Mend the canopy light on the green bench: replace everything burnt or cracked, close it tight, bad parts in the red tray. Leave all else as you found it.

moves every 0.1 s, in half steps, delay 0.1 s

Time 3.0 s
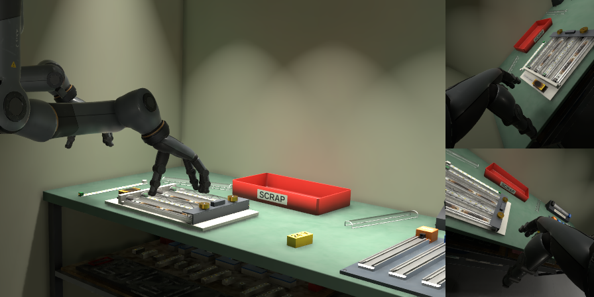C510 R475591620501600500586499551096t517487622i529606624m506607625r482607621e402537534 L406579706499600501414500448096t517513622i529394624m506393625r482393621e310530646

hold
R500504500 L500504500
R500512500e500512500 L500512500e500512500
R500524500e500526500 L500524500e500526500
R500536500e500538500 L500536500e500538500
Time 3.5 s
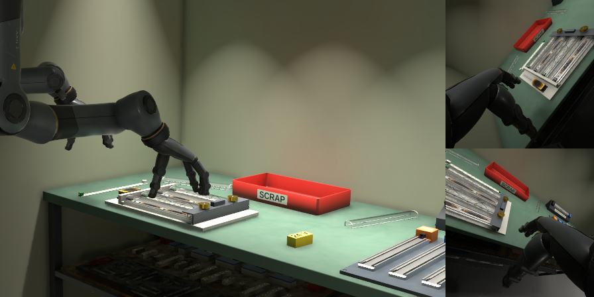C510 R475593620501600500586499551096t517487622i529606624m506607625r482607621e402538534 L406581706499600501414500448096t517513622i529394624m506393625r482393621e310531646

R500546500e500542500 L500546500e500542500
R500552500e500542502 L500552500e500544500
R500550500e500542502 L500550500e500542498
R500542500e500542500 L500540500e500542500
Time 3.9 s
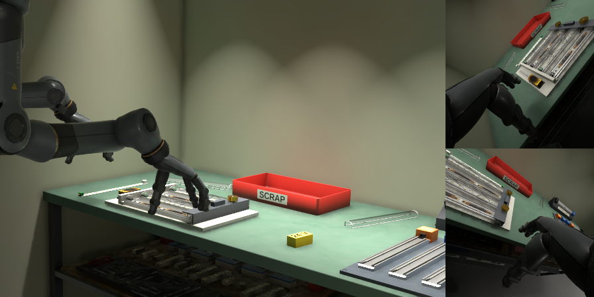C510 R475603620500600500586500551096t517487622i529606624m506607625r482607621e402546534 L406591706499600501414500448096t517513622i529394624m506393625r482393621e310540646

R500542500e500542500 L500542500e500542500
R500540500e500542500 L500540500e500542500
R500540500e500542500 L500540500e500542500
R500540500e500542500 L500540500e500542500
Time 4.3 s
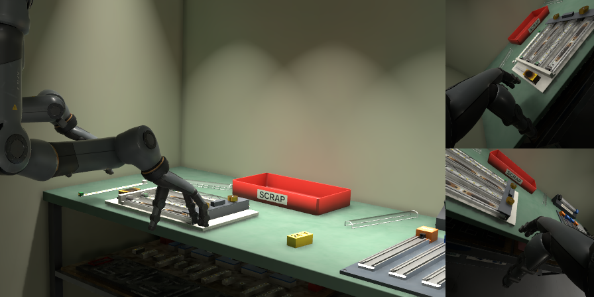C510 R475612620501600500586499551096t517487622i529606624m506607625r482607621e402555534 L406600706499600501414500448096t517513622i529394623m506393625r482393621e310549646

R500540500e500542498 L500540500e500542500
R500544500e500542500 L500542500e500542500
R500542500e500542500 L500540500e500542500
R498540498e500542500 L500540500e500542500
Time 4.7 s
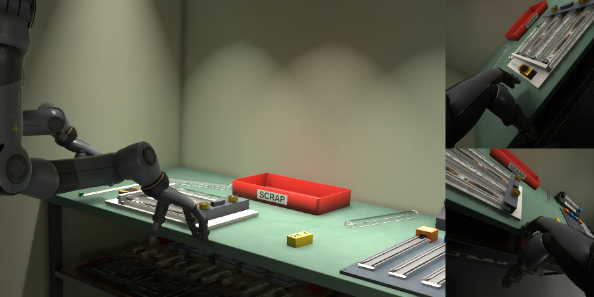C510 R476620620502600501586498551096t517487622i529605624m506607625r482607621e402565534 L406609706499600501414500448096t517513622i529394623m506393625r482393621e310558646

R498558498e502542502 L502544500e500542500
R502570500e505544507 L508546503e500542500
R504578501e511546509 L511542505e500542502
R506582503e519544512 L511532509e498540502
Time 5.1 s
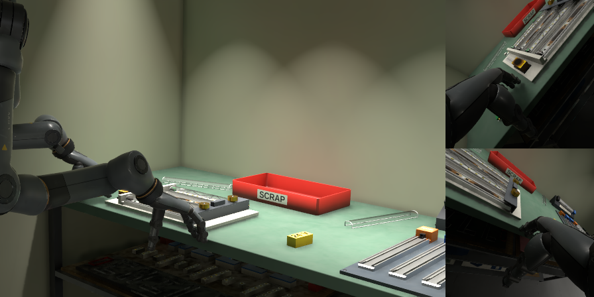C510 R475622619509599507586489551096t517487622i529609622m506607625r482607621e399573532 L405617705500600501414501449096t517513622i529394623m506393625r482393621e310567646

R515506510498500504500i500496502e504506502 L513496510e498504502 B500500500
Ri499494503e509476509 L515490508e500474500
Ri499494502
Ri500498501
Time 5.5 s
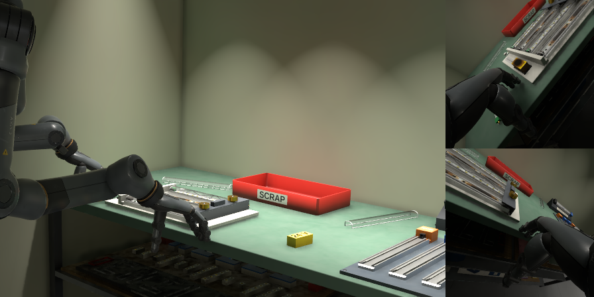C510 R477622621511599510585485550096t517487622i529606624m506601625r482607621e397574531 L407618706499600501414500449096t517513622i529394623m506393624r482393621e310568646

Rm500508499
R498506498m500507499 L502494500
R498494498 L503484504
R497472492i499495502m500505499 L504460502
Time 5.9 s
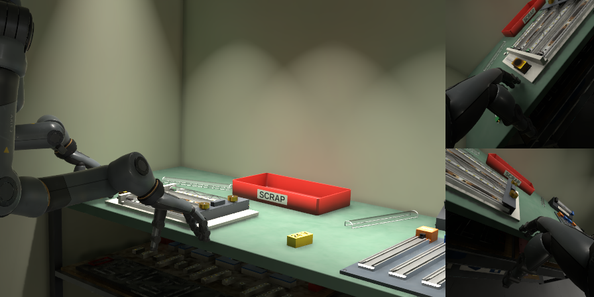C510 R476622620509599508586488550096t517487622i529609622m506605625r482607621e398574532 L406617705499600501414500448096t517513622i529394623m506393625r482393621e310568646

R494442481496500503500m500505499 L502434498
R498418471495500505500i500499500m500500501 L513416494
R505410464493500507500i500502500m500498501 L532414490
R513408459493498509500 L552424489
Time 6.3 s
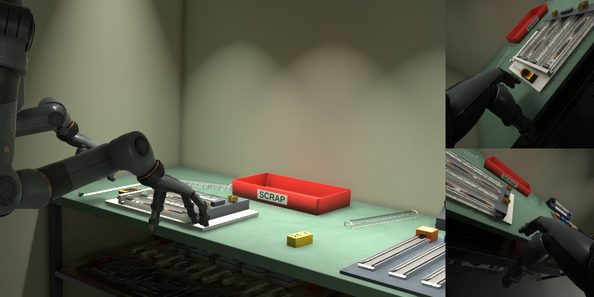C510 R475608616506600505586492551096t517487622i529603625m506610624r482607621e399573529 L408602705500600501414500448096t517513622i529394623m506393625r482393621e310568649

R518408456493498511500m500498500 L566438486
R520408456491500509500 L562454486
R518416458491500509500 L542470487
R511428465493500507500 L521482493
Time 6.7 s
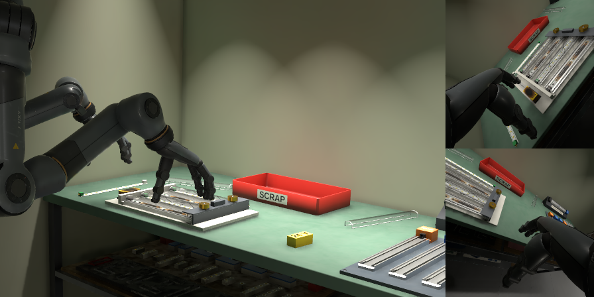C510 R479589606500600500586501551096t517487622i529606623m506607625r482607621e405572527 L421590702499600501414500448096t517513622i529394623m506393625r482393621e321571656

R505452476 L508494497
R504474488498500502500
hold
R502498500
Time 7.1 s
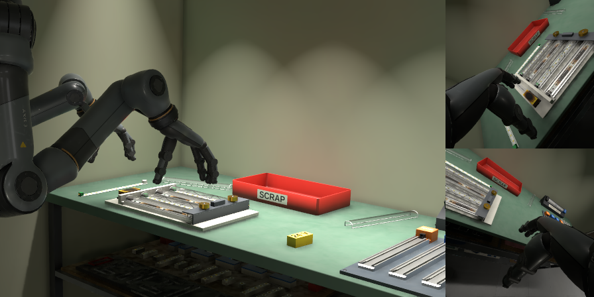C510 R480580602497600497586504551096t517487622i529606623m506607625r482607621e410572528 L423588701499600501414500448096t517513622i529394623m506393625r482393621e325572657

hold
hold
B500500498
B501500492
B503500483
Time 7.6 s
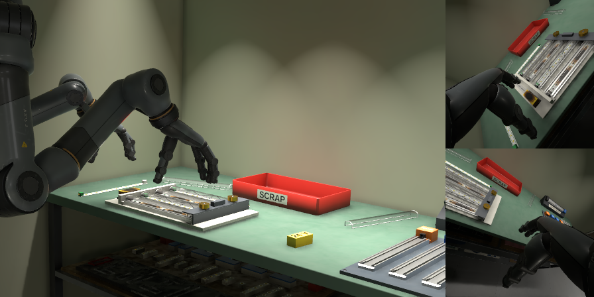C510 R480580602497600497586504551096t517487622i529606623m506607625r482607621e411572529 L423588701499600501414500448096t517513622i529394623m506393625r482393621e325572657

B504500472
R502502498 B505500463
L502500498 B506500455
R501500496 L500500498500502500500 B507500448
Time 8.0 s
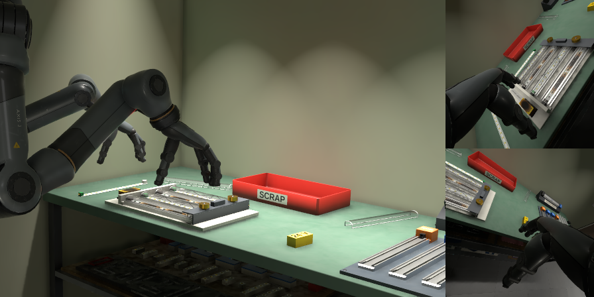C510 R482580594496600497589504545096t517487622i529606623m506607625r482607621e408572526 L432588697500600501411500455096t517513622i529394623m506393625r482393621e331572660

L502500498 B508500442
B510499436
B510499430
B511499425
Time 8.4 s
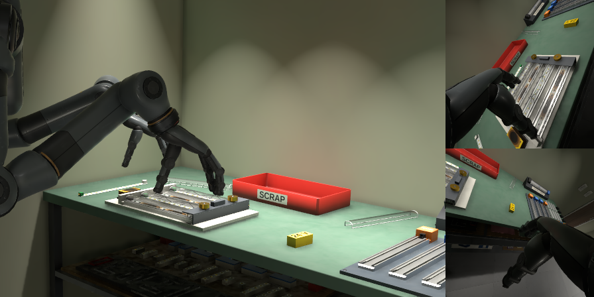C510 R484580574496600498596504529096t517487622i529606623m506607625r482607621e400572519 L453588684500600501404500471096t517513622i529394623m506393625r482393621e347572666

B511499421
R498500498 B512499418
B512499417
B512499417
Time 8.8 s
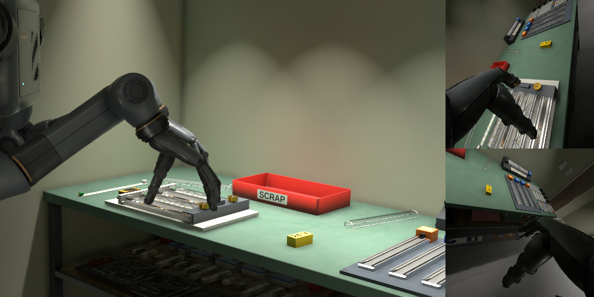C510 R482580547496600499600504506096t517487622i529606623m506607625r482607621e387572514 L477588662500600501400500494096t517513622i529394623m506393625r482393621e369572668

B512499417
B512499418
B511499421
B510499425
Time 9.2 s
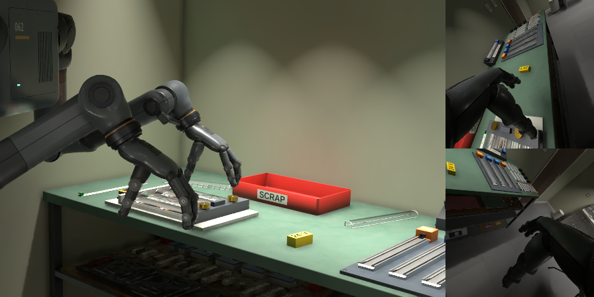C510 R473580520495600500598504482096t517487622i529606623m506607625r482607621e372572511 L496588632500600501402500519096t517513622i529394623m506393625r482393621e394572665

B510499428
B510499434
B509499441
B507499448
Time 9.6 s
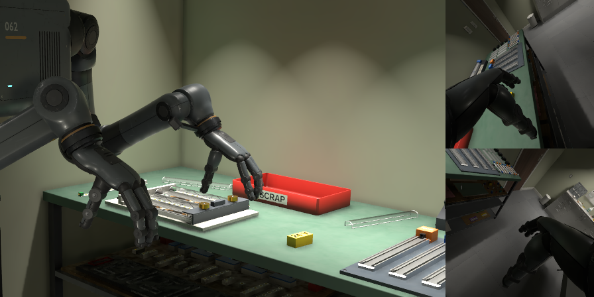C510 R459580498496600501592504461096t517487622i529606623m506607625r482607621e359572512 L507588603500600501408500539096t517513622i529394623m506393625r482393621e413572657

B506499456
B505499462
R500498502 B504499471
R502500502 L500500502 B503499480
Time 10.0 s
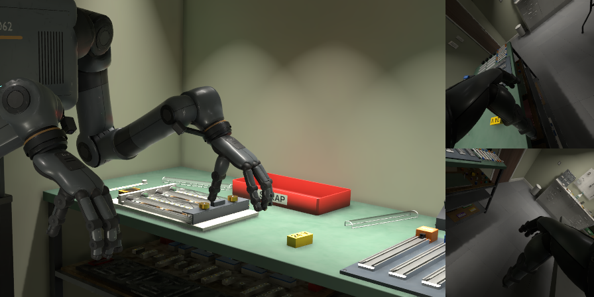C510 R448580486496600502586504448096t517487622i529606623m506607625r482607621e351572514 L510588584500600501415500552096t517513622i529394623m506393625r482393621e425572650

B502499489
R502500502 L499500504 B504499497
B515500500
B531500501
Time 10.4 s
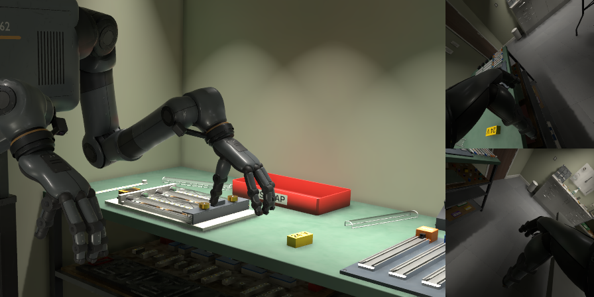C510 R445580483496600502583504445096t517487622i529606623m506607625r482607621e349572514 L510588578500600501417500555096t517513622i529394623m506393625r482393621e428572648

B542500502
B542500503
B533500503
B518500503
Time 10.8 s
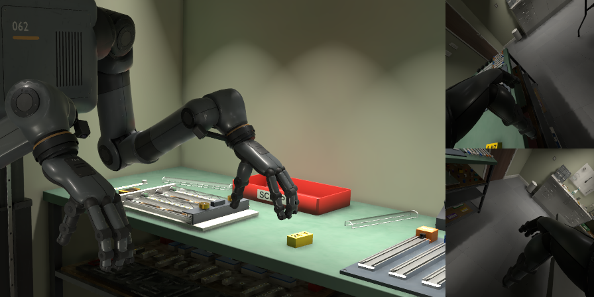C510 R458580474496600502583505445096t517487622i529606623m506607625r482607621e362572506 L524589569500600501417500556096t517513622i529394623m506393625r482393621e441572639

B505500505
B501500509
B503500514
B506500522
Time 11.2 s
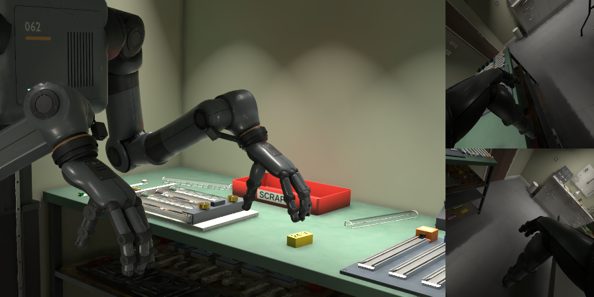C510 R463580473496600502584504446096t517487622i529606623m506607625r482607621e368572502 L527588569500600501416500554096t517513622i529394623m506393625r482393621e444572637

R513506494 L511506493 B509500531
L506504499 B511500539
L499500504500498500500 B513500546
B514501552
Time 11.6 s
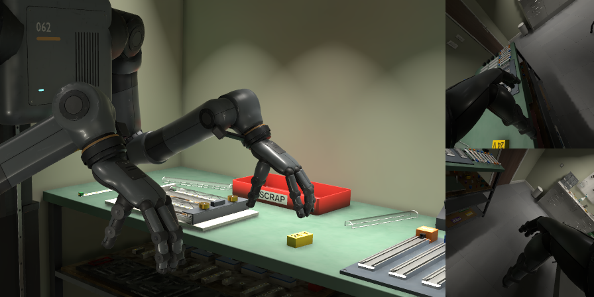C510 R476580477496600502588505453096t517487622i529606623m506607625r482607621e377572498 L531588577500600501412500547096t517513622i529394623m506393625r482393621e442572639

L498498502 B515501559
L502500500 B517501564
R504502501 B519501568
B520501573
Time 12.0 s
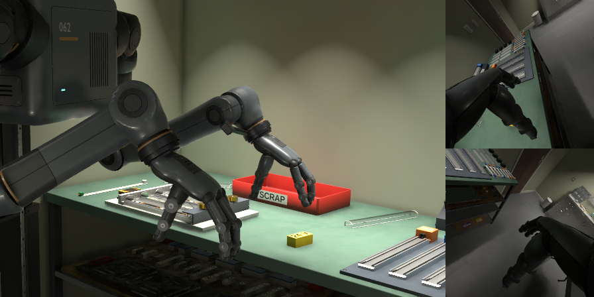C510 R496580488496600501595504468096t517487622i529606623m506607625r482607621e395572493 L534588597500600501405500531096t517513622i529394623m506393625r482393621e437572642

R500500502500498500500 B521502579
R500498502 B521502582
R500498502 B523502584
L500500502 B524502586
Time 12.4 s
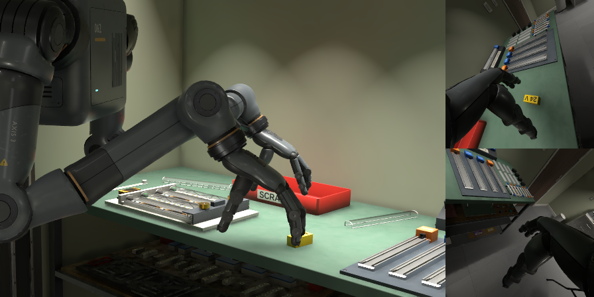C510 R521580508495600500599505491096t517487622i529606623m506607625r482607621e422572491 L534588623500600501400500510096t517513622i529394623m506393625r482393621e429572646

B524502587
B523503588
B523503588
B523503586
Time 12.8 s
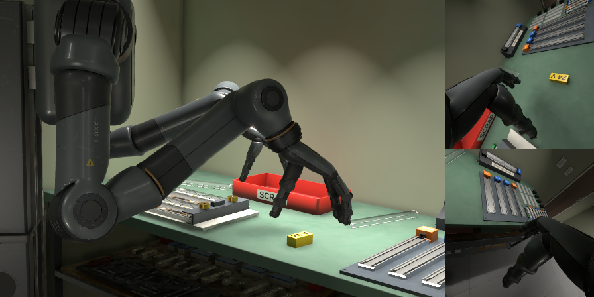C510 R544580537496600499599505516096t517487622i529606623m506607625r482607621e452572495 L527588651499600501401500484096t517513622i529394623m506393625r482393621e420572647

B524503583
B523502581
B522502576
B521502574
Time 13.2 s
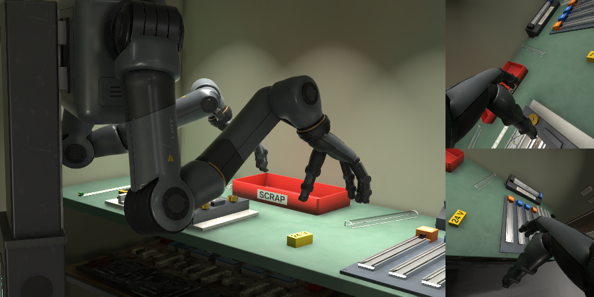C510 R557580571496600497591505541096t517487622i529606623m506607625r482607621e480572507 L513588678499600501409500460096t517513622i529394623m506393625r482393621e410572646

B520502573
B518502566
B517502561
L500500498 B516502557
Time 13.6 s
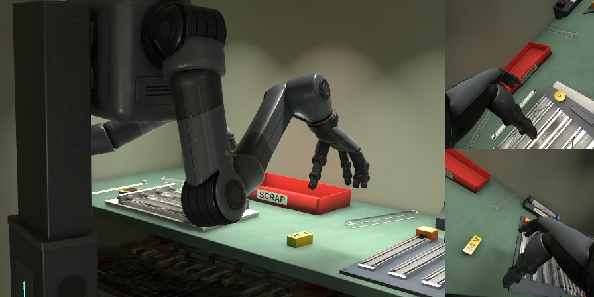C510 R562580602497600497580505559096t517487622i529606623m506607625r482607621e500572523 L496588696499600500419500441096t517513622i529394623m506393625r482393621e402572643

R500500498 B514502551
R500500498 B512502544
L500498498 B511501537
B509501532
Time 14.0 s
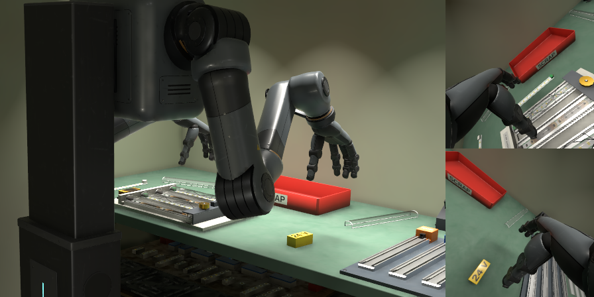C510 R562580625497600496570505571096t517487622i529606623m506607625r482607621e513572537 L482588707499600500430500429096t517513622i529394623m506393625r482393621e397572640

R500500498 B507501525
R500500498500502500500 B505501519
R501500496 L502500498 B503501511
hold
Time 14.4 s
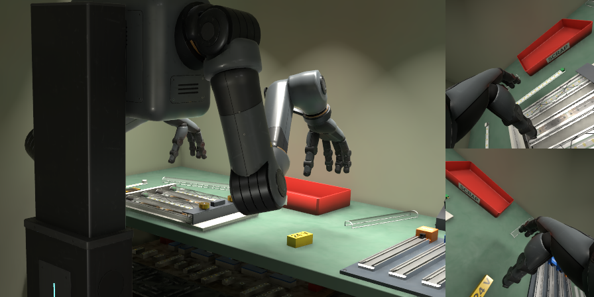C510 R561580636498600496565505576096t517487622i529606623m506607625r482607621e519572544 L474588712499600500435500424096t517513622i529394623m506393625r482393621e395572639

hold
B500500500
hold
Rr501487501
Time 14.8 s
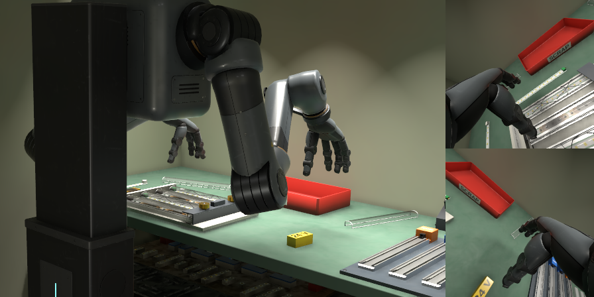C510 R560580636498600496564504576096t517487622i529606623m506607625r482607621e519572545 L474588712499600500436500423096t517513622i529394623m506393625r482393621e395572638

Rr503461495
Rr505439469
Rr504448452
Rr501474453
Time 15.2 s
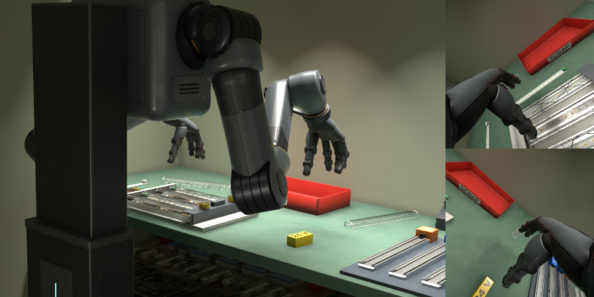C510 R561580637498600496564505576096t517487622i529606623m506607625r486566614e519572545 L474588712499600500436500423096t517513622i529394623m506393625r482393621e395572639

hold
hold
R489504509500496500500t500501500i500497501m500499500r500500497 L499500510
R476508517500492500500t500506502i499489502m500493500 L495502524500502500500
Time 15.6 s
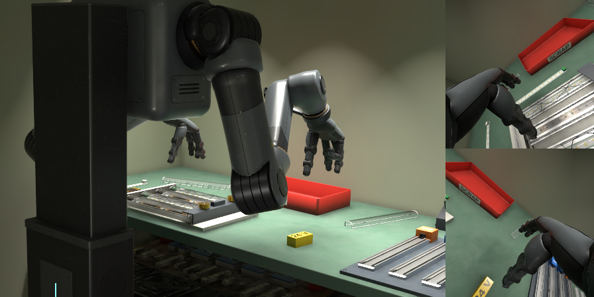C510 R561580637498600496564505576096t517487622i529606623m506607625r487540568e519572545 L474588712499600500436500423096t517513622i529394623m506393625r482393621e395572638

R455512535502486500500t500512502i498484501m500488500 L490504547500504500500
R435518550502478500500t500514502m500488500 L485506571500506500500
R417526564502472500500t500511500i499489500m500488500 L482508592500508498500
R406530573502468498500t500509499i499489500m500488500 L479508604500510498500
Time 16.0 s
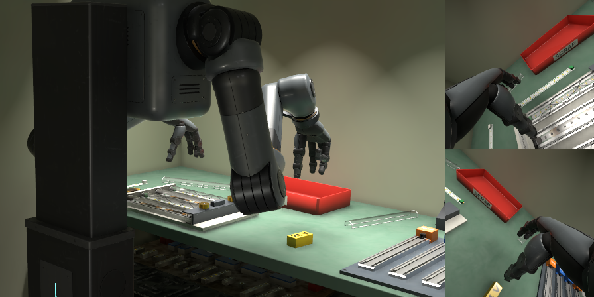C510 R552583643498600496556504583078t517498624i528590625m506596625r487540567e518573547 L472589721499600500434500425096t517513622i529394623m506393625r482393621e396572645

R400530576504466499500t500509499i499488500m500488500 L479506598500508500500
R402530574504468501500t500511500i499490500m500488500 L484504581500506500500
R400530574504468502500t500512500i500495500m500490500 L489502557
R404528570504468501500t500504500m500495500 L494502531502502498500
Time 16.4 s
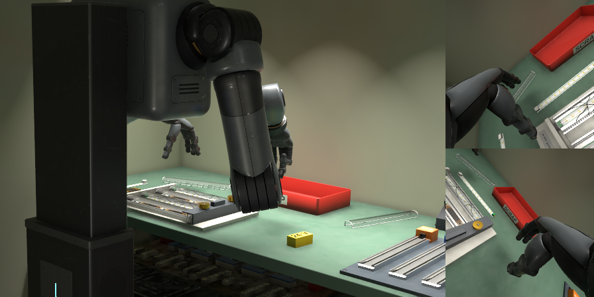C510 R531590659500600498535502594053t517510623i526578625m506582625r487540567e518574554 L468590742500600499429499429096t517513622i529394623m506393625r482393621e397568659

R411526565504470501500t500503500i500499500m500497500 L496500514
R424522557504474501500t500499500e514496544 L498500504
R447516540502482500500t500509499i500495499m500495499r500500499e530492532 L500500500
R469512522502488502500t500502500i500499500m500499500r500501500e524494519
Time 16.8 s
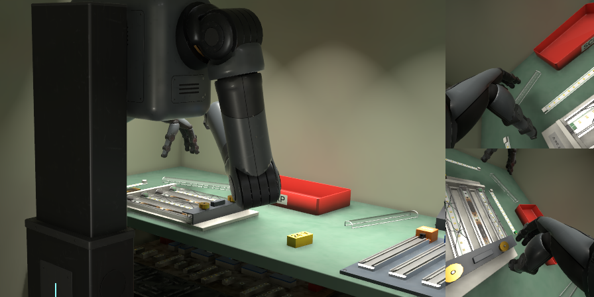C510 R512595673501600499513500599043t517516624i526575625m506576625r487540567e518574565 L467590746500600500429500430096t517513622i529394623m506393625r482393621e398567661

R487506508t500508499i500497499m500496499r500500499
Rt500498500i500502500m500502500r500500501
R500498500i500502500
hold
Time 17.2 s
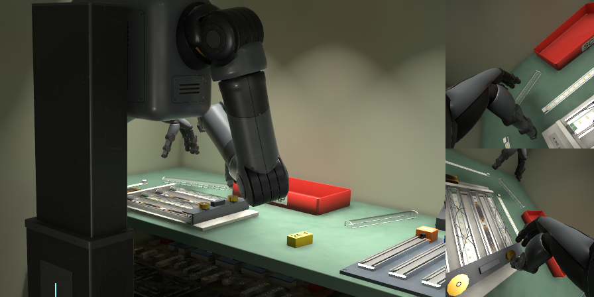C510 R507597676500600500508500600034t517522623i526572624m506573624r487540566e521574567 L467590746500600500429500430096t517513622i529394623m506393625r482393621e398567661

hold
hold
R502512498
R502524496500500498500
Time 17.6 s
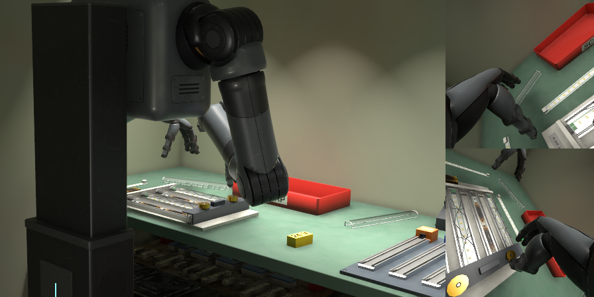C510 R507597677500600500508500600040t517518623i526575624m506575624r487540567e521574567 L467590746500600500429500430096t517513622i529394623m506393625r482393621e398567661

R502536496
R502540498
R500536500
R500528500
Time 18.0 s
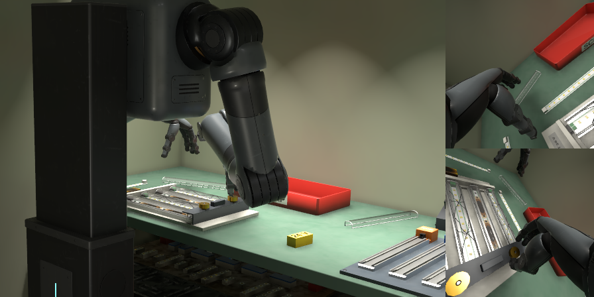C510 R508604676500600500508500600040t517518623i526575624m506575624r487540567e521574565 L467590746500600500429500430096t517513622i529394623m506393625r482393621e398567661

R500514498
R500504498
hold
hold
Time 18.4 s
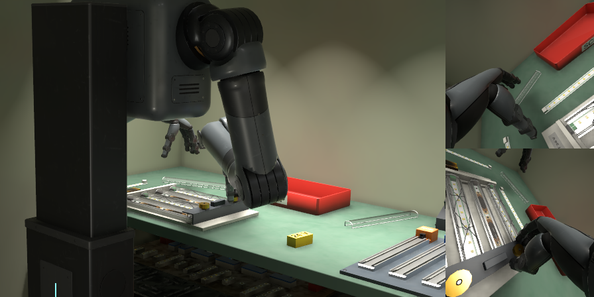C510 R508607676500600500508500600040t517518623i526575624m506575624r487540567e521574564 L467590746500600500429500430096t517513622i529394623m506393625r482393621e398567661

Rt500505500i500495500m500495500
Rt500511500i499490500m500489500
Rt500511500i499489500m500489500
Rt500510500i499491500m500493500
R500500500t501508498i500497499m500496498r500500498
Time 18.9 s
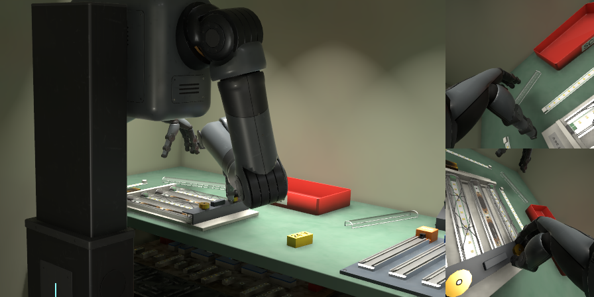C510 R508607676500600500508500600023t517527623i525566625m506568625r487540567e521574564 L467590746500600500429500430096t517513622i529394623m506393625r482393621e398567661

Rt503525490i499489496m500488494r500500497
Rt505539478i499481491m500480489
Rt504532485i499484494m500483492r500500497
R500498500500496500500t504532485i498481493m500480491r500500497
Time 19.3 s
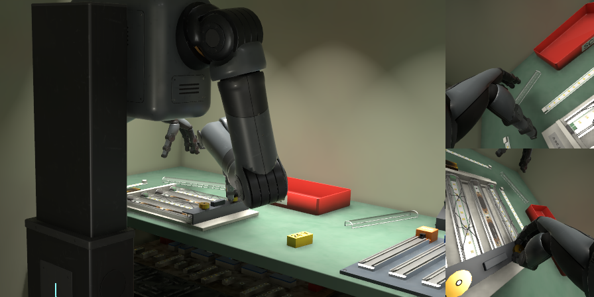C510 R508608676500600500508500600016t517532622i525564624m506566624r487540565e521574564 L467590746500600500429500430096t517513622i529394623m506393625r482393621e398567661

R500498500500488500500r500500497
R500498500500474500500i499482494m500480492r500500497
R500498498500456500500r500500497
R500500498500440500500
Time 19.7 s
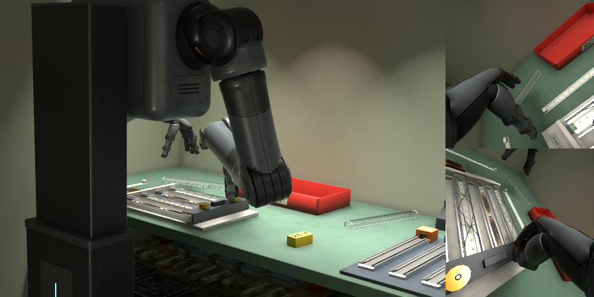C510 R508607676501600500498500600016t517532622i525563624m506566624r487540561e524573565 L467590746500600500429500430096t517513622i529394623m506393625r482393621e398567661

R500500498500430500500i499483494r500501497
R500500498500424502500t504531486i499484494m500482492
R500500498498422502500t504534484i499482493m500480491
R500500498498422500500t505537481i498481492m500478490r500501499
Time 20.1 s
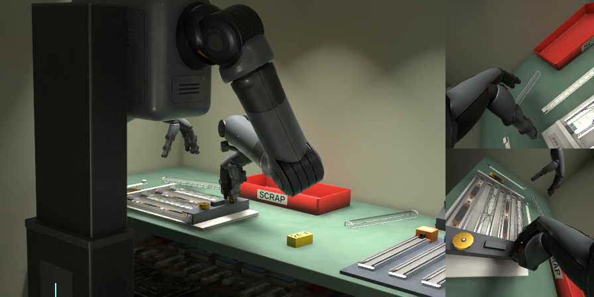C510 R508607676501600501451500587016t517532622i525563624m506566624r487541558e540566569 L467590746500600500429501430096t517513622i529394623m506393625r482393621e398567661

R498502498500424500500t505540478i498479491m500477488
R498500498500426502500m500477489r500501499
R498500498498432502500t505540479e513472558
R498500498498446502500
